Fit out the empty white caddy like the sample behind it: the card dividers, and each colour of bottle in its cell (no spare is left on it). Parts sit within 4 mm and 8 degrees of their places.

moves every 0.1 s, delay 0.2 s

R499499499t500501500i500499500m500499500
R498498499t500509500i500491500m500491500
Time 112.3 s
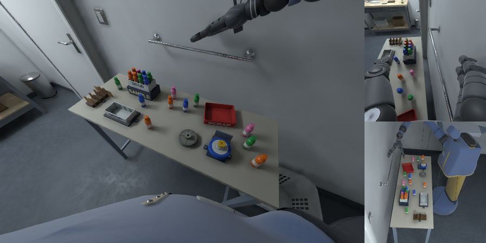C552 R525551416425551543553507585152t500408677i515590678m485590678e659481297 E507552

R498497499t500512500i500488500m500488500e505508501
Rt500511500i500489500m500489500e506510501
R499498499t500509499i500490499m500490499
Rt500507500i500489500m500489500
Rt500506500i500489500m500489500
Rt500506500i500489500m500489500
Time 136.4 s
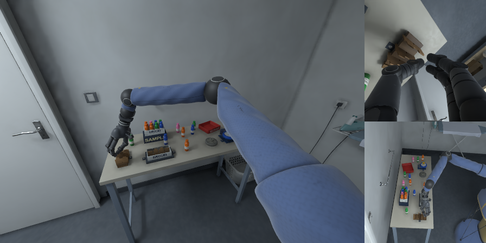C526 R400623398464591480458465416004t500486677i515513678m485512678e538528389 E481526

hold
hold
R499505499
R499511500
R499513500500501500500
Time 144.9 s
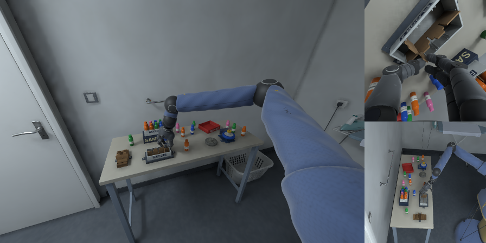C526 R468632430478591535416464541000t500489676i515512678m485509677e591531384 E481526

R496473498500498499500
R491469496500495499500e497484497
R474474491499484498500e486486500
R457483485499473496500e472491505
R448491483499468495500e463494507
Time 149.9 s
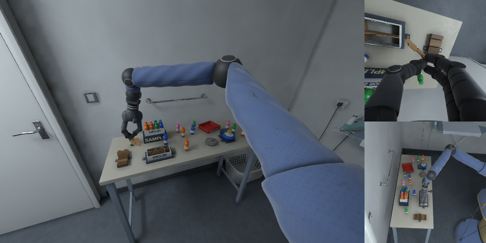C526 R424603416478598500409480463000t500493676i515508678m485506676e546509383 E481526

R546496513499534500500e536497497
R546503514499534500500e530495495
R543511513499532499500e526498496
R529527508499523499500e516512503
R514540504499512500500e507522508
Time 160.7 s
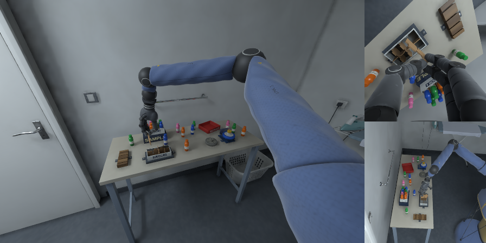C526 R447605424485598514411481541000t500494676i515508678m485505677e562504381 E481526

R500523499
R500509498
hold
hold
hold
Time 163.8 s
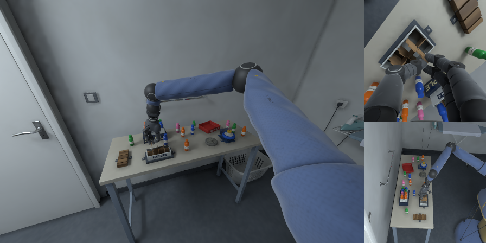C526 R449622424484598514415479548000t500494676i515507678m485505677e566515385 E481526

R500498499
hold
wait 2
R499500498500499499500
R499502498499499498500
R498503498499500498500
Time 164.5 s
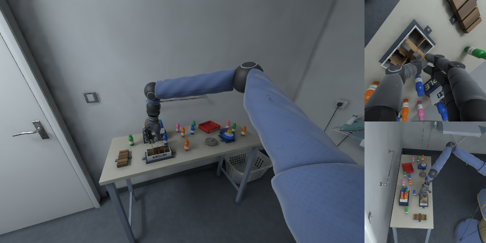C526 R450621424484598514415479548000t500494676i515507678m485505677e566515385 E481526

R499503498
R500504498
R500504498
R500504498
R499503499
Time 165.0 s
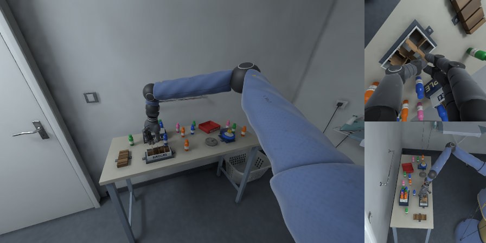C526 R449623424487598513414482547000t500494676i515507678m485505677e564515385 E481526

R499503499
R499503499
R500504499
R500504499
R499503499
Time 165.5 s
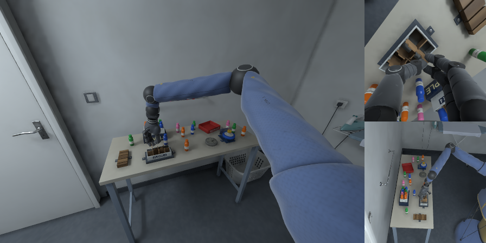C526 R449626424487598513414482547000t500494676i515507678m485505677e563517386 E481526

R499503498
R499504498e498502501
R500504499
R500503499
R500504499
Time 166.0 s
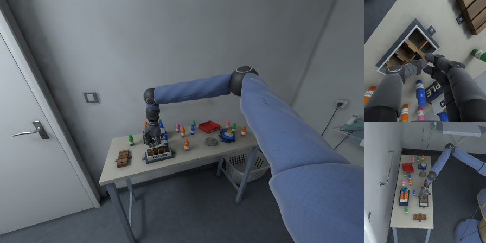C526 R449629424486598513414482547000t500494676i515507678m485505677e563518386 E481526

R499504498
R499504498
R500503499
R500503499
R499502499
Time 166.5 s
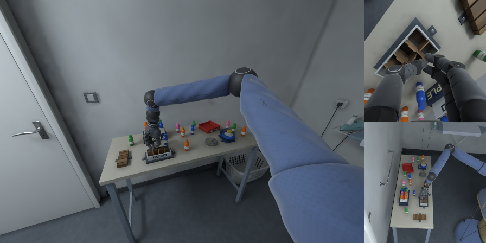C526 R449632424487598513414482547000t500494676i515507678m485505677e563520387 E481526

hold
hold
hold
hold
R499499500t500506498i500493497m500496498
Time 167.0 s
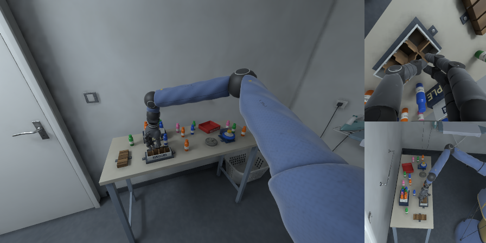C526 R449633424486598513414482547000t500494676i515507678m485505677e563521387 E481526

Rt500502499i500498499m500499499
Rt500499500i500501500m500501500
Rt500498500i500502500m500502500
Rt500496500i500503500m500503500
Rt500496500i500504500m500504500
Rt500496500
Rt500497500
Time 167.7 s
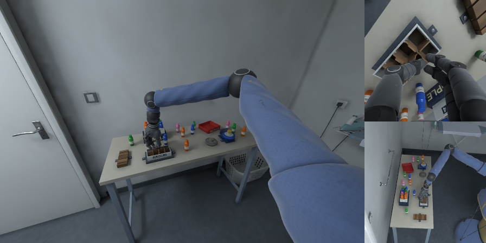C526 R449633424486598513414482547000t500491676i515510678m485507677e563521387 E481526

R500497498
R500491499t500498500
R500484499t500499500
R500478500500499500500m500501500
R502474503502496500500t500495501i500504500m500506501e504486495
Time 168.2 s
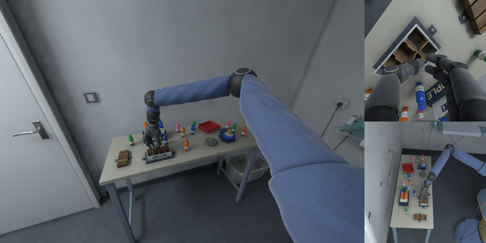C526 R449631424486598513414482547002t500487676i515513678m485510677e563520387 E481526

R507473512505489499500t500488501i500511500m500513501
R513474521508481499500t500488501
R517481528511476499500m500509500
R519487531513473500500
R520491532513472500500e529497494
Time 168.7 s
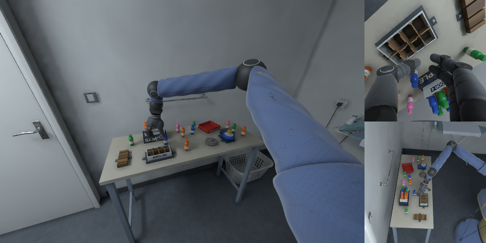C526 R454618432484597519406479526022t500476677i515522678m485521678e568512384 E481526

R520494532513473499500
R518496529512474499500
R517499527511476500500
R513504520508483500500
R507509510505491500500
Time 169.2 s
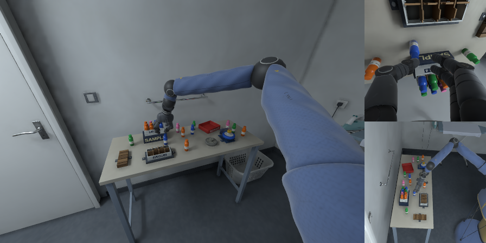C526 R464615450472592529406480472027t500475677i515524678m485524678e582510381 E481526

R501506503503496500500
hold
hold
hold
R500505499e500505502
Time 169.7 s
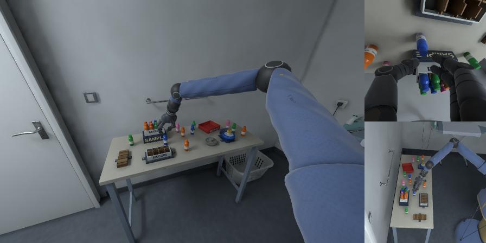C526 R467618454468590531411483458027t500475677i515524678m485524678e588514380 E481526

R501512500500501501500e500508503
R501515500
R501512499t500505500i500495500m500496500
R499508498t500506500m500490500
R499505498i500494500
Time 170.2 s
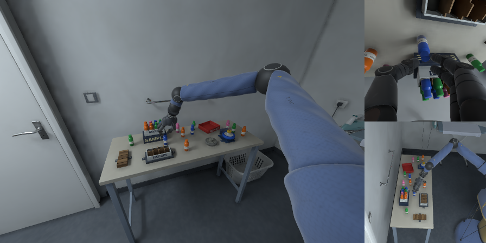C526 R467623455468590531410482459027t500475677i515524678m485524678e589516381 E481526

Rt500506500i500494500m500495500
Rt500502500i500498500m500497500
Rt500503499i500497499
Rt500506497i500495497m500497498
R499497499t500508496i500493497m500496498
R499489499m500496498
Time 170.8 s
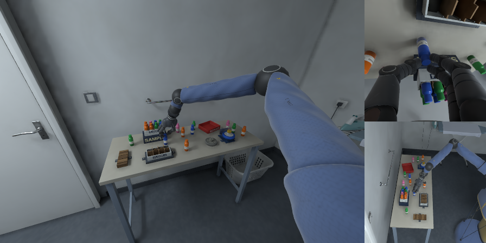C526 R467626455468589531411482459014t500481677i515519679m485515678e589518381 E481526

R500478497501499500500i500491497m500497499
R502465489500496500500t500506498e507484492
R504456479500492500500e514477487
R508458464500485499500
R511468450500479499500
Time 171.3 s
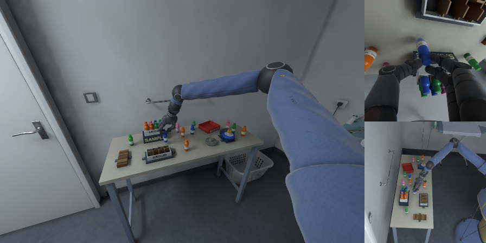C526 R467620454467589531411482458009t500483676i515519678m485510676e591513379 E481526

R512480443500476500500e536496484
R511490445499476500500e532500486
R507502459499482500500e521505492
R503509475499489500500e511508498
R500507489499494500500
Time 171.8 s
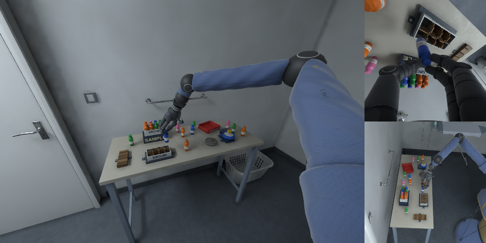C526 R473603428458589517433483428009t500483676i515519678m485510676e607506370 E481526

R499502496
hold
hold
R500498498
hold
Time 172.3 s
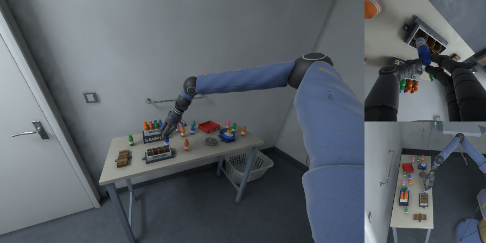C526 R474606421457589512441482421009t500483676i515519678m485510676e610508369 E481526

R500501499498500500500
R501505500496500501500
R502510500496500502500
R501513499
R500515498499500500500
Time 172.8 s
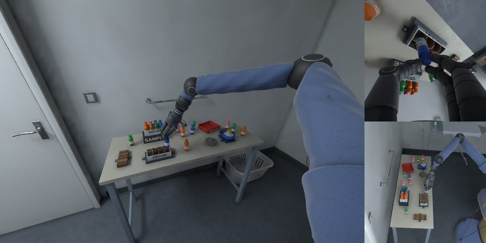C526 R474607421456589509441479422009t500483676i515519678m485510676e611509370 E481526

R499515498
R499516499e499508504
R500518499e499509504
R500518499e500511504
R500517498e500511504
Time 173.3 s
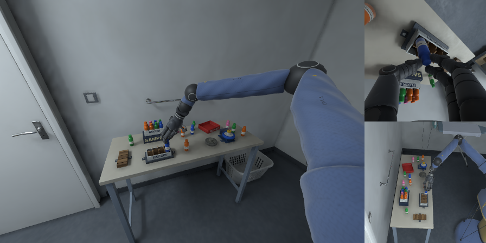C526 R474616421455589507442477422009t500483676i515519678m485510676e611514372 E481526

R499512498t500503499i500495498
R499506499t500501500i500499500
R500502499t500498500i500502500m500502500
Rt500497500i500503500m500503500
Rt500496500i500504500m500505501
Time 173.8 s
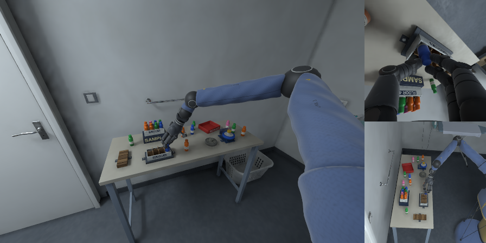C526 R474625421455589507442477422010t500483676i515520678m485510676e610518373 E481526

Rt500495500i500504500m500509501
Rt500496500i500502499m500509501
Rt500497500m500508501
R499498499m500505501
R499492499i500499500m500503501
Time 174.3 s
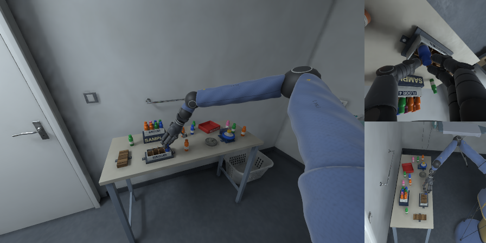C526 R475625421455589507442477422022t500477676i515524678m485518677e610518373 E481526

R499484498
R494477500
R486474504501501500500e488488501
R470476510501503500500e472486507
R454479516501504500500
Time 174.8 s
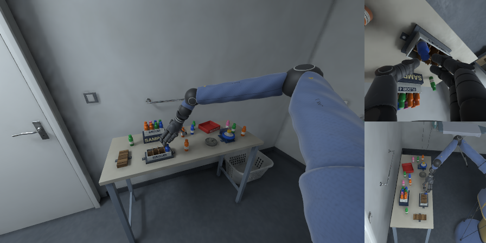C526 R474619422455589507442477422025t500476676i515523678m485523678e610516373 E481526

R446485520501505499500
R444489521502506499500e446494515
R443492520502506500500e445496513
R443493520502505501500e444500512
R444495520502506500500
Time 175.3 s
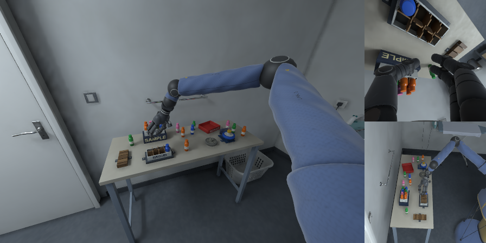C526 R450610431457589512435479427025t500476676i515523678m485523678e587509379 E481526

R444496521503506500500
R443497521503506501500
R443499521502506501500e439508503
R448506519502505500500
R455516516503504500500
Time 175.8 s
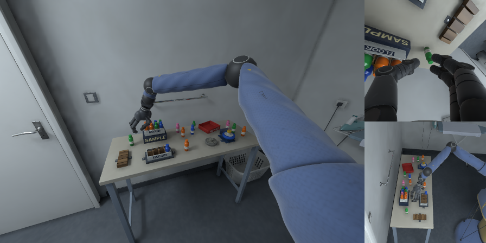C526 R420608443458589518428480433025t500476676i515523678m485523678e554510384 E481526

R472522510502503500500
R490521504502502501500
R499513501
hold
R500499498500500500500
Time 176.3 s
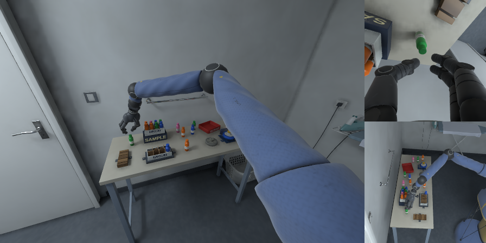C526 R401616451460589523424482438025t500476676i515523678m485523678e533516384 E481526

hold
R499500499
R500505500
R501511501
R500514501
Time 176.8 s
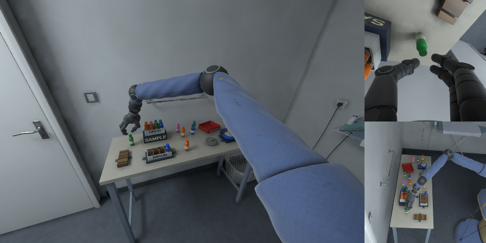C526 R401618451460588523424482438025t500476676i515523678m485523678e533518385 E481526

R500513500t500502500i500498500m500498500e496509502
R499510498t500509500i500490500m500496500
R499506498
Rt500504500i500495500m500496500
R500500499t500498500i500501499m500496500
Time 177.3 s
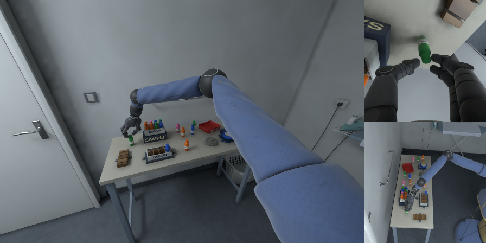C526 R401625452460589523424481438021t500478676i515521678m485521678e532521386 E481526

Rm500496500
Rm500496500
Rt500504499i500496499m500500499
Rt500507498i500494499m500498499
Rt500510497i500492498m500497498
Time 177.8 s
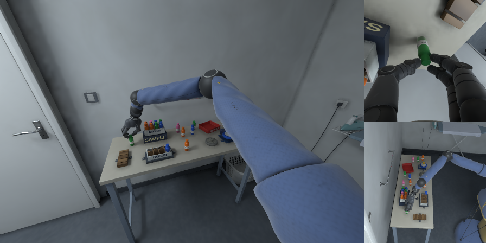C526 R401626452460588523424481438016t500479677i515520678m485516678e532522386 E481526

R500491498i500492498
R500481498
R502466497t500506498i500491497
R506454495500499500500i500490497m500499500e506477494
R520454489500497500500e522474494
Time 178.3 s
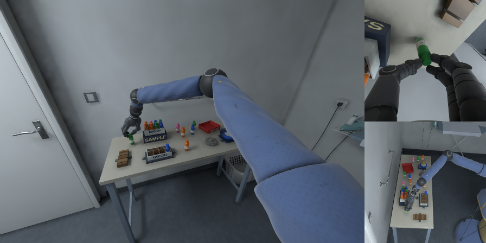C526 R401622451459588523424481438011t500483676i515520678m485513676e533520385 E481526

R535464480499496500500e541479496
R548479475498495500500e555488498
R554492472498494501500e561495498
R556499470498493501500e564499496
R557500470498493500500
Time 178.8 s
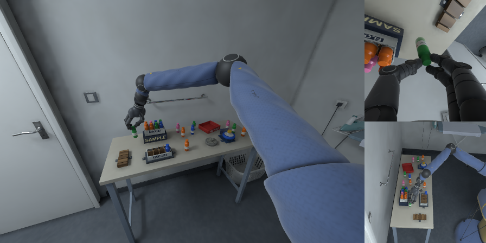C526 R416603444458588521428481434010t500483676i515519678m485512676e551507383 E481526

R557499470498493500500
R556500469498493500500e561505489
R555502470498493500500e558505486
R553503472498494500500e555507485
R541506477498495500500e542509488
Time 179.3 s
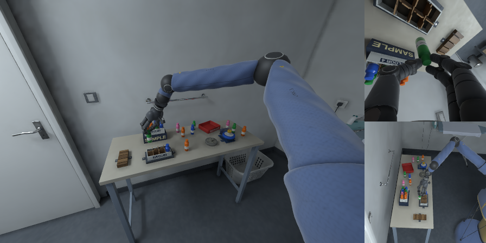C526 R446603428454588514436478426010t500483676i515519678m485512676e587507378 E481526

R526507485498496500500
R512506492
R504502496
hold
hold
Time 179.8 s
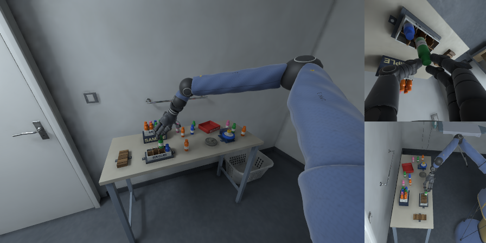C526 R465606419452587508443476422010t500483676i515519678m485512676e606510372 E481526

hold
hold
R500503499
R500509499499500500500
R499513499
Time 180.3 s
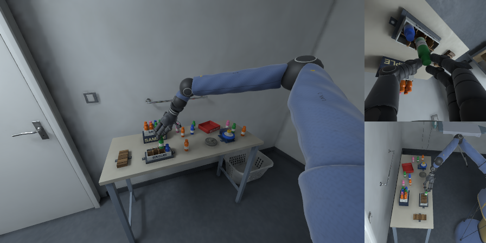C526 R465606418453588508443476422010t500483676i515519678m485512676e606510372 E481526

R499514499
R500515499
R500515498
R499517498e500509504
R499519499e499509504
